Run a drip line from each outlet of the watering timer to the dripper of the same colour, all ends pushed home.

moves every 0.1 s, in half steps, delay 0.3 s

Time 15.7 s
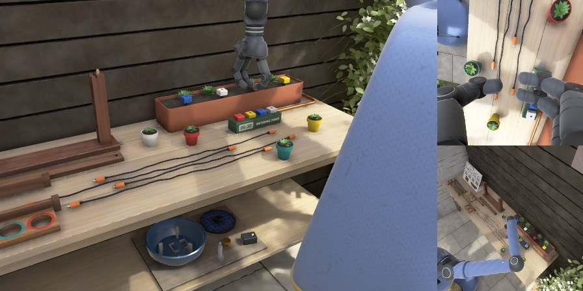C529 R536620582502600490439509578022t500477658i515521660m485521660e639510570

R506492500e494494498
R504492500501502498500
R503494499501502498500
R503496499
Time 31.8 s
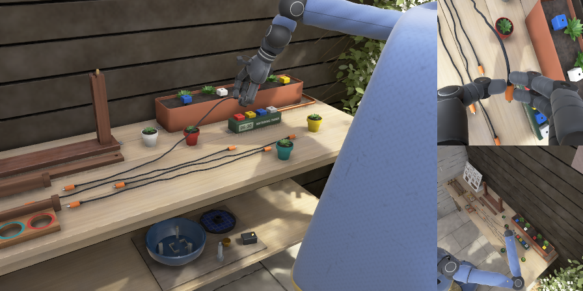C529 R525632583458589518488475596005t500484658i515507661m485515660e666569572

R501488503501506513500t500514492e531532482
R501490503502504511500e526522484
R501488503502504511500e525518484
R501488503502506511500e530518484
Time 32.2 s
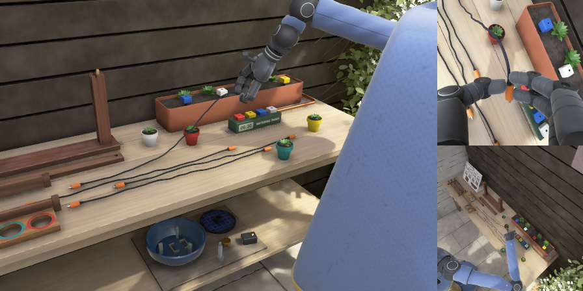C529 R526629585451584522496473596005t500484658i515507661m485515660e672580569

R501490503502506511500e530512484
R501488503502506511500e527506485
R500488504501506513500e543496483
R501490513501508524500e574462471
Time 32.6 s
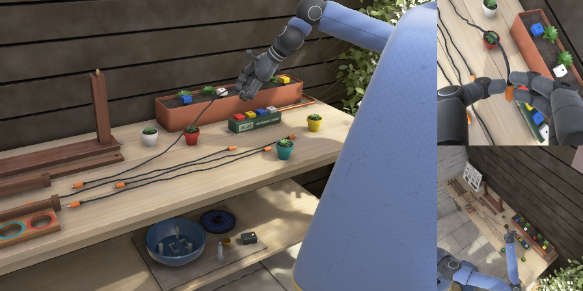C529 R526627586445580525503472596005t500484658i515507661m485515660e677585566

R503490525501510535500t500515491i500486491m500486493e598436459
R504488529500512539500t500517490i500485490m500485492e600432458
R504488529499512540500t500519488i500483489m500483491
R502492529501510541500
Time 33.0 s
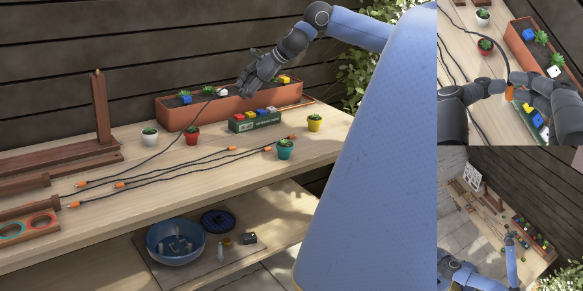C529 R526625590436570530513472595005t500484658i515507661m485515660e691580560

R503502531501508541500
R503512531498508542500
R504516534498506542500
R504516534501506541500
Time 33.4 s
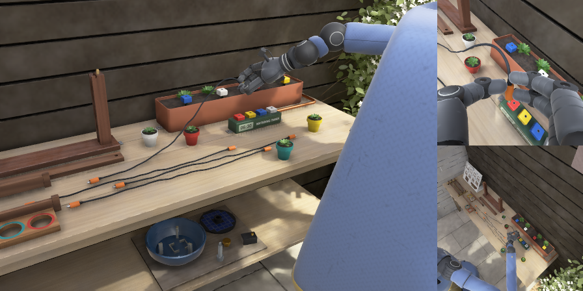C529 R526623597421550536529478593005t500484658i515507661m485514660e703569553

R502526533500506543500
R500556532500506549500
R504580529499504551500
R504572517502502533500
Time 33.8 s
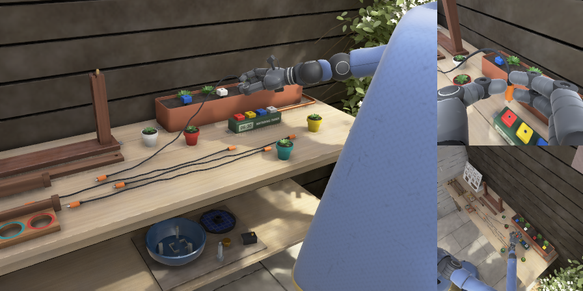C529 R526626604413529540537487592004t500484658i515507661m485514660e705570551

R503552503503502514500
R500522496t500518489i500484490m500484491
R500506496t500515492i500487492m500487493
Rt500514492
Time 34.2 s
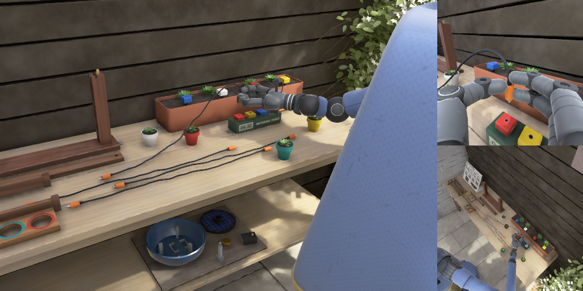C529 R527641610409501542542500591004t500484658i515507661m485514660e701593550

hold
hold
hold
R495506496499500502500
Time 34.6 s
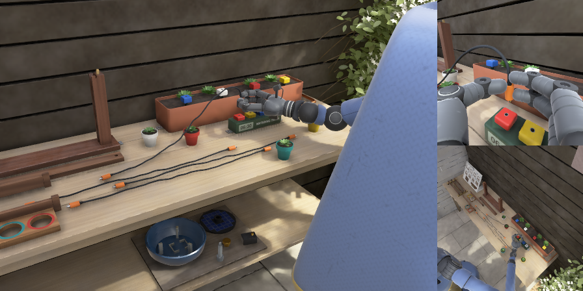C529 R527643610409500542542500591005t500484658i515507661m485514660e700595550

R493518495
R493524495499500502500
R495524496
R499520497
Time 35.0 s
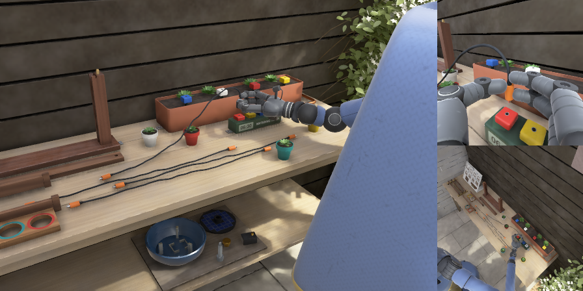C529 R526645610409499542542501591005t500484658i515507661m485514660e699597549

R501512498500500500500
R499510497
R499508497
hold
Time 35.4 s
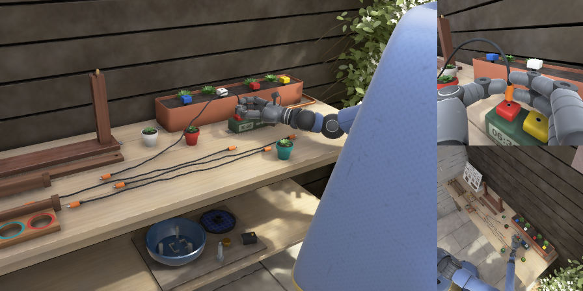C529 R526650610409499542542501591005t500484658i515507661m485514660e698601549

Rt500516491i500486491m500486493
Rt500518489i500484490m500485492
Rt500519488i500483489m500483491
R499502497
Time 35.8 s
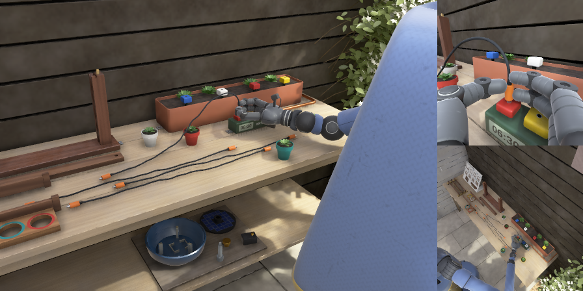C529 R525651610409499542542501591005t500484658i515507661m485514660e698602549

R499508497
R500514496
R501518496
R502524494499500497500
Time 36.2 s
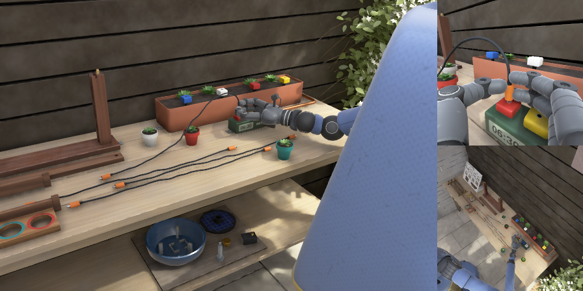C529 R525652610409499542542501591004t500484658i515507661m485514660e698602549

R502526494
R502530494497500497500
hold
hold
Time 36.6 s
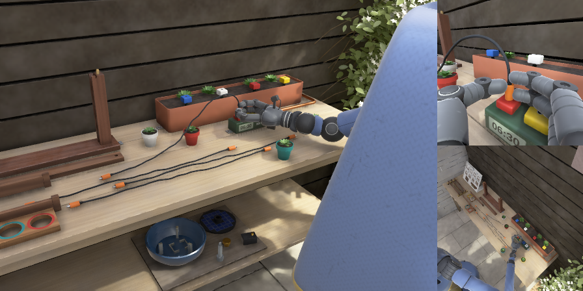C529 R526653609409500542542500591004t500484658i515507661m485514660e698603548

R499514497497500503500e496508500
R498502499498500506500t500513492i500490493m500489493
R499502497t500502498i500504497m500499497
R499502497t500494500i500513499m500507499
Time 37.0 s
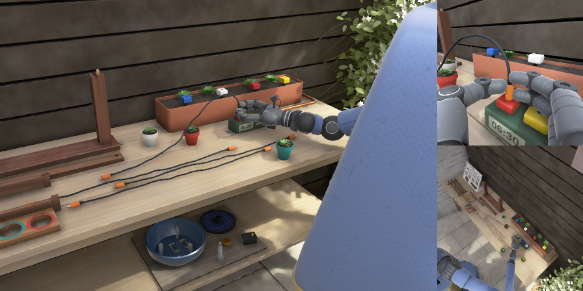C529 R526653610409501542542500591004t500484658i515507661m485514661e698602549

R501502496t500492501i500514500m500508500
R506500496t500492502i500513501m500508501
R514500492t500496501i500506501m500508501
R523500490t500499500i500501500m500507501
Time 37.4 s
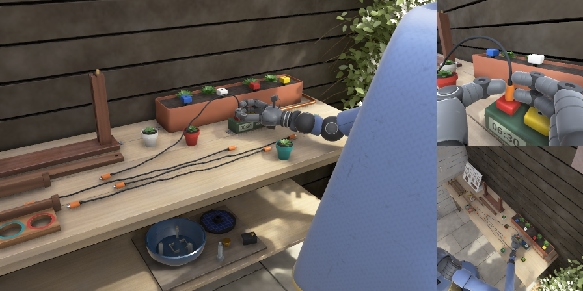C529 R525653609409500542542500591011t500482658i515514659m485516659e698602549

R536500484
R542496480t500501500m500505500
R527496485
R509496493m500501500
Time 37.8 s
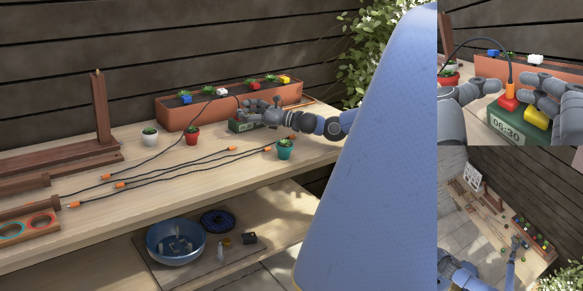C529 R528653608409500542542500591024t500476659i515523660m485523660e699600549

Rm500497500
Rm500496500
R498498499m500496500
R485498505m500497500
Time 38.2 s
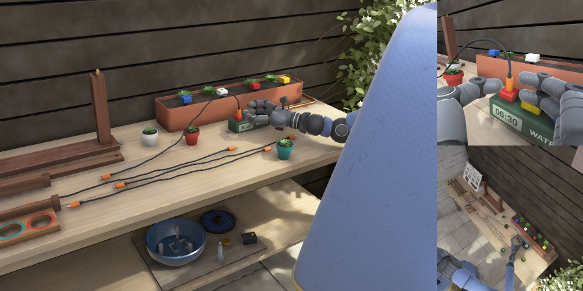C529 R533652606409499542542501591025t500477659i515522660m485526660e702596548

R472498511m500497500
R467500513501500498500
R470500512
R480500507
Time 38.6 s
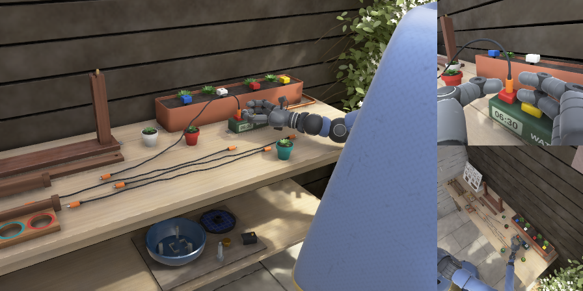C529 R530652608409499542542501591023t500477659i515522660m485522660e700599548

hold
Rm500501500
hold
Rt500504500i500496500m500495500
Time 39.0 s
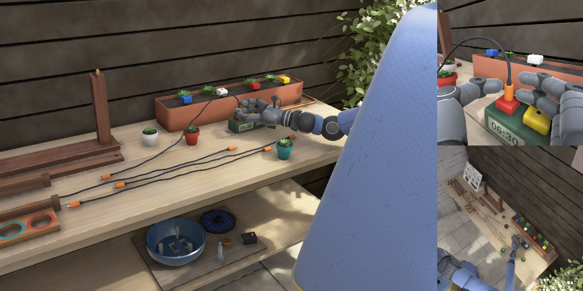C529 R526653610409500542542500591022t500477659i515522660m485520660e698602549

Rt500505500i500495500
Rt500505500i500495500
Rt500504500i500495500m500495500
Rt500498500i500495500m500495500
Ri500495500m500499500
Ri500495500
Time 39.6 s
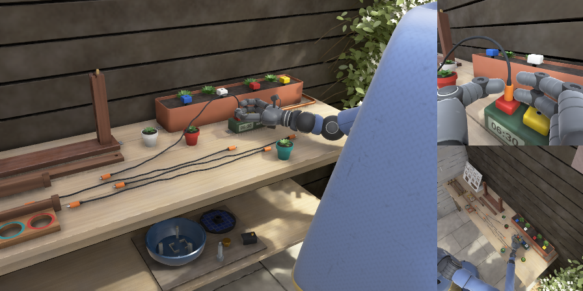C529 R526653610409500542542500591014t500481659i515518660m485516660e698602549

Ri500495500
Ri500495499m500500499
Rt500505498i500498498m500496498
Rt500513494i500493495m500490495
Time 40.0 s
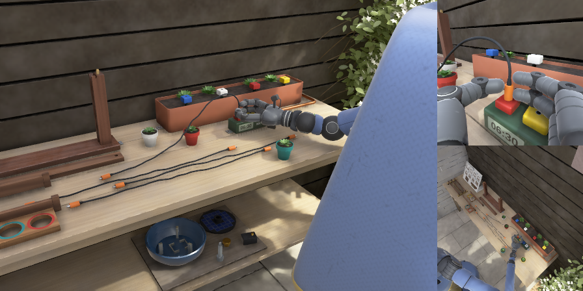C529 R526653610409500542542500591012t500479659i515512660m485515661e698602549

Rt500519489i500488492m500484492
Rt500519489i500486492m500483491
hold
Rm500483491
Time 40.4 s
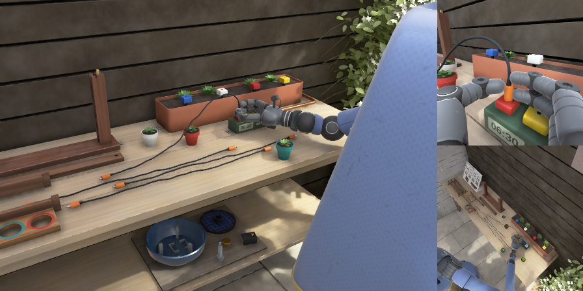C529 R526653610409500542542500591006t500483658i515509659m485514660e698602549

Rt500518489i500486492
hold
hold
R500502496
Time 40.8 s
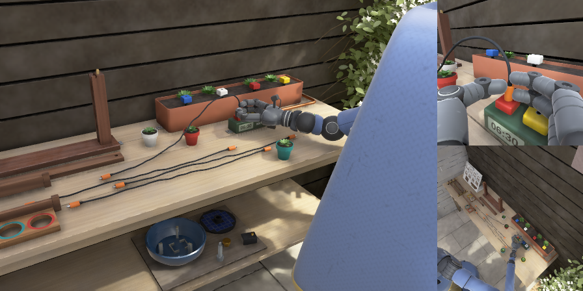C529 R526653610409500542542500591004t500484657i515508659m485514660e698602549

R500506496
R501510496
R502516494498500499500
R502520494499500497500
R502522494
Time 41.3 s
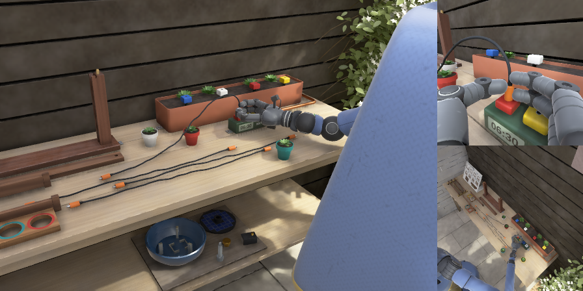C529 R526653610409500542542500591004t500484658i515508659m485514660e698602549

R502522494496500499500
hold
hold
R501512496499500502500t500516490i500488492m500484491
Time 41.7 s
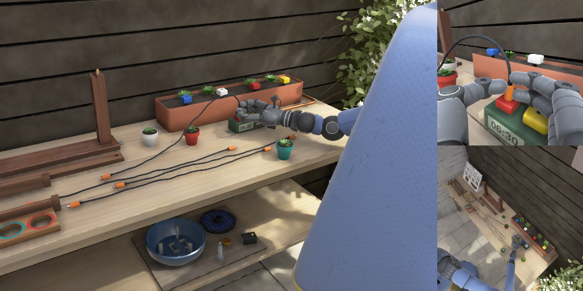C529 R526653610409501542542499591004t500484658i515508659m485514660e698602549

R499504497499500504500t500507496i500498497m500493496
R499502497t500496500i500509500m500504499
R501502496t500493501i500513501m500508500
Rt500492502i500514501m500508500
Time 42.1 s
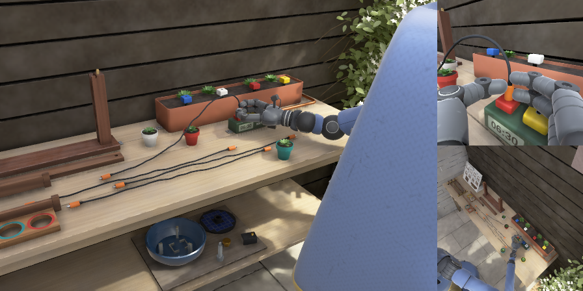C529 R526653610409501541541500591005t500484658i515508659m485514660e698602549

R506502496t500494501i500509501m500508500
R516502493t500498500i500503500m500508500
R526500489m500507501
R537498482i500499500m500506501
